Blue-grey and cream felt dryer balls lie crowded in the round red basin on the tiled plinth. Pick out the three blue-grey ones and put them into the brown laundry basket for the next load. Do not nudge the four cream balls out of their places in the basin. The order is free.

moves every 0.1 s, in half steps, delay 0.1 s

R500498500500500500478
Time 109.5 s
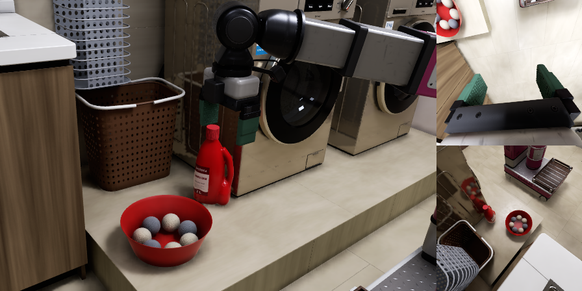C525 R510580426500600501563501423094e534533430

R497508511
R495524531500502500500
R492544553504508499500
R489558571506516500500
R487568584510524499500
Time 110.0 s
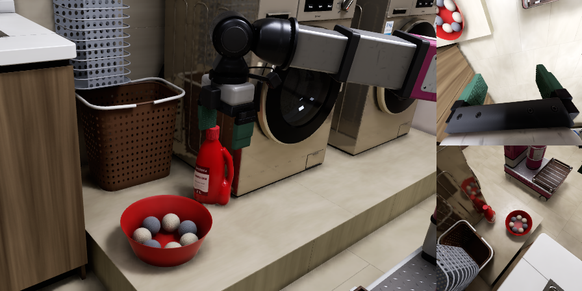C525 R509586434501600502561501420077e533538434

R487574590512530498500
R485576593514534498500
R485576593514534498500
R487576590514534498500
R487574590514534498500
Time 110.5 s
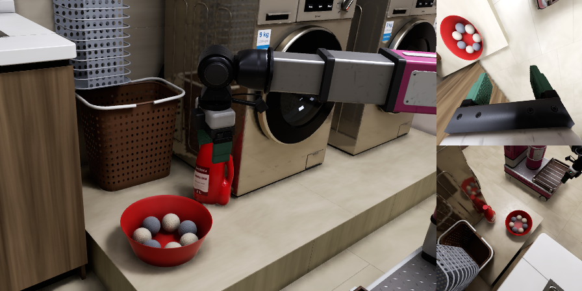C525 R505605457504599512537509408072e529554450

R487574590516534497500
R487576590516534497500
R487578590514534498500
R488576588514534498500
R488576588515534500500
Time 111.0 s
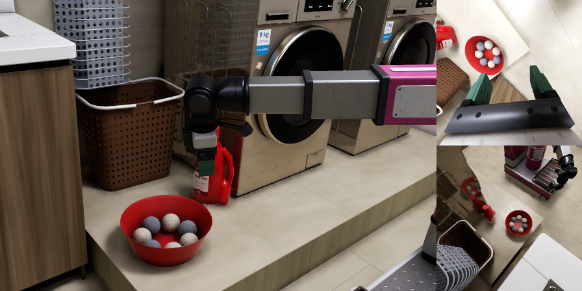C525 R501626480511597521509520403072e522572466

R488578588515534500500
R488578588514534498500
R488578588514534498500
R487578586514534498500
R487578586514534498500
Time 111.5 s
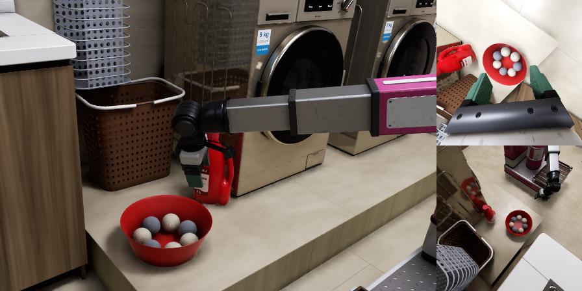C525 R498646502519594528480532407072e514592483

R489580583514534498500
R488580581514534498500
R488582581514534498500
R488582581514534498500
R490582581514534498500
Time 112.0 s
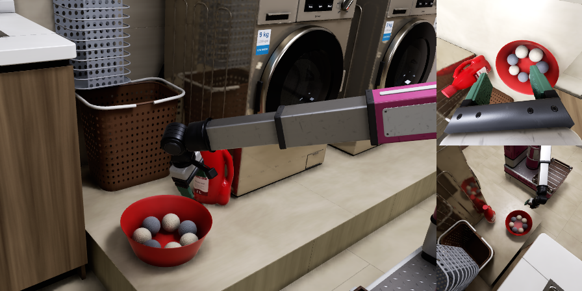C525 R495667524530590532455543422072e504613501

R489582579514534498500
R489584577514534498500
R490588574514534498500
R491590572512530498500
R490592568510524499500
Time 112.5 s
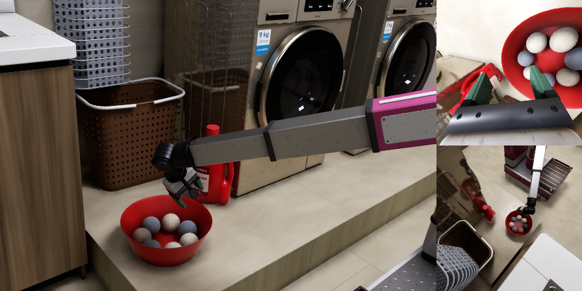C525 R492690544541585531436552444072e495635519

R490588560508516499500
R492584549504508499500
R495570531
R497552518
R498530507
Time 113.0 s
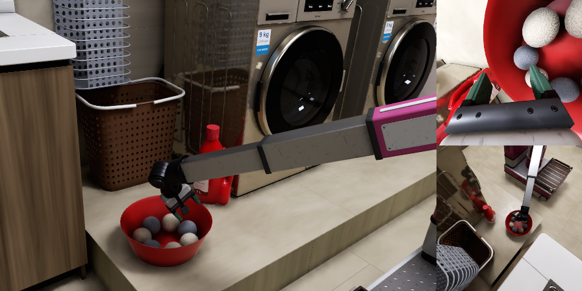C525 R490711556545584531431555453072e489657533

hold
R500498500
hold
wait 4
R499494498
hold
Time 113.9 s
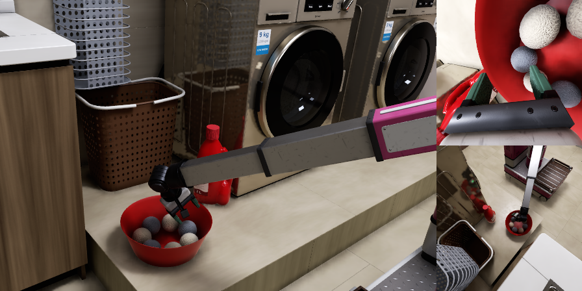C525 R490714557545584531431555452072e489661534

hold
hold
R498514501
R494534502
R489552506
R488558508
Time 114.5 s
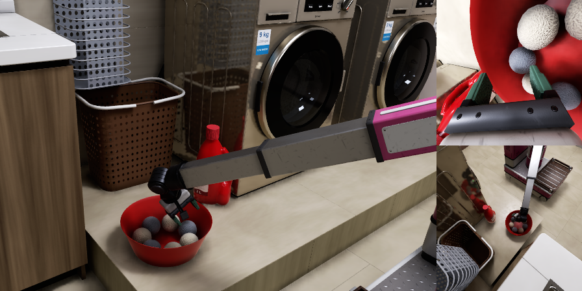C525 R490716556545584531431555452072e488664534

R495556512
R504548511
R510536512
R511526509
R508516506
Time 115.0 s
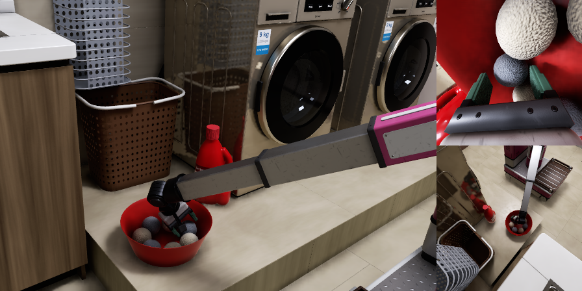C525 R489731559545584531431555453072e487676537

R505508503
R503504503
R503502501
R503500501501500502468
hold
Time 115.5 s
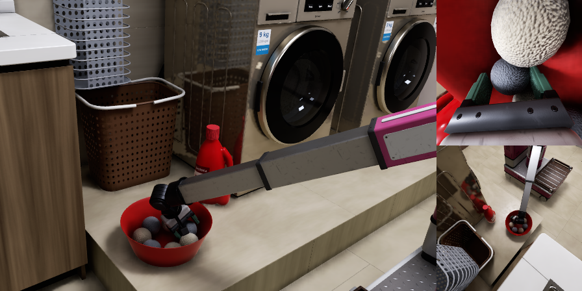C525 R490734560545584531431555452072e488679538

hold
hold
hold
hold
hold
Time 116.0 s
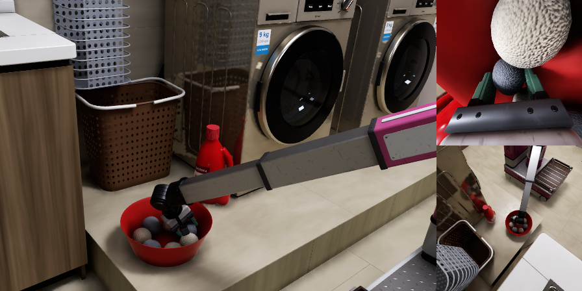C525 R491734561544584531431554453052e489679538

hold
hold
hold
R497472497500500500496
R494444495
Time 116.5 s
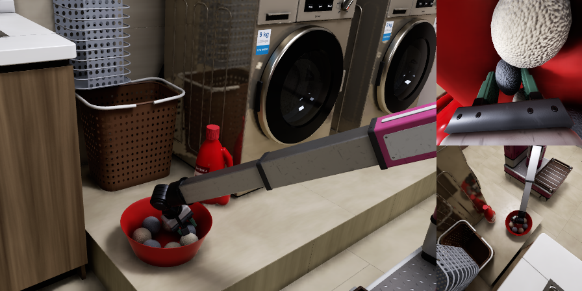C525 R491734561544584531431554453043e489679538

R492414496
R490400501
R485390513501506504500
R483388526502512508500
R480392542502518512500
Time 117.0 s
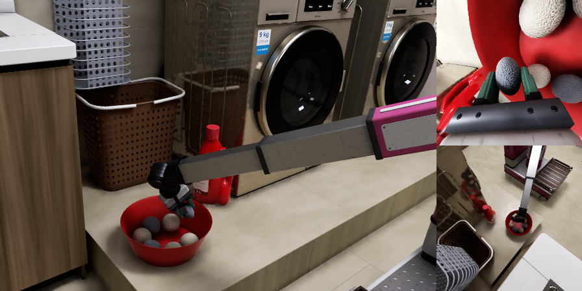C525 R488711562544585530428553454043e487661538

R478396551501522516500
R479400559502526520500
R478404564502528520500
R477408568502528520500
R474410571502526520500
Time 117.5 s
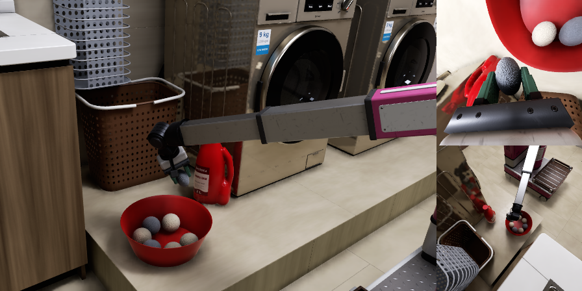C525 R482687576536591522413541472043e486635553

R473412574502526520500
R474416577502526520500
R475418579502528520500
R473418582502528520500
R472422584502526520500
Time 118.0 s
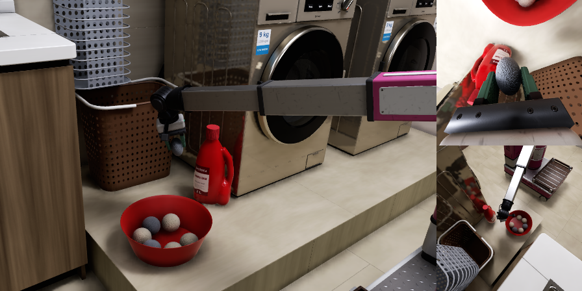C525 R475666595523596516403525494043e485614573

R473424586502526520500
R473428588504526520500
R472428591504528520500
R468434592502526520500
R469436594502526520500
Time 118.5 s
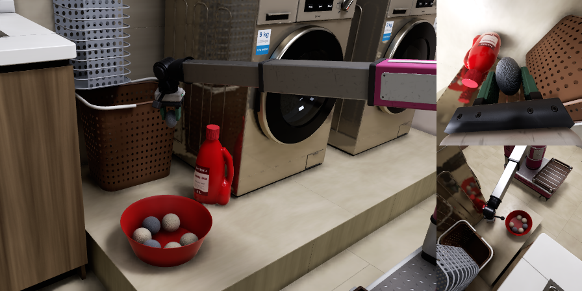C525 R468648617510599514402507518043e484596595

R468440596502526520500
R469442600502528520500
R467450603502528520500
R466458603502526520500
R462466606502526520500
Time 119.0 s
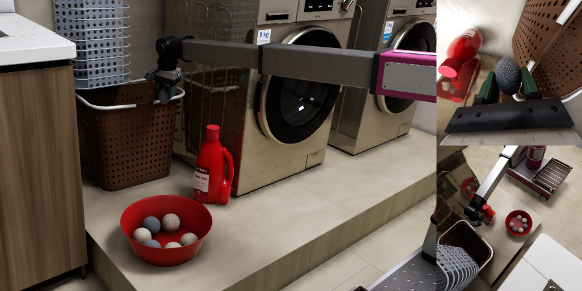C525 R459635643496599515409490540043e482583618

R461478609502526520500
R461496609502528520500
R460514605502526520500
R460540592504524518500
R465564580503520516500
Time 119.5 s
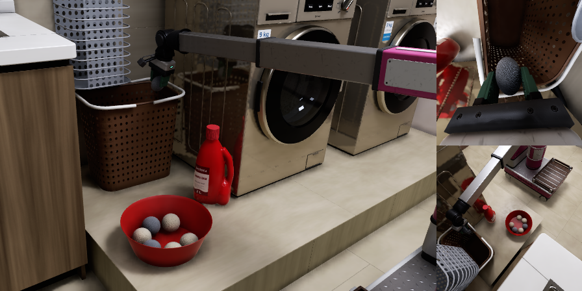C525 R449634670482597518424475559043e477582642

R470586558501512510500
R475598539502506506500
R478608524
R482606516
R485598511
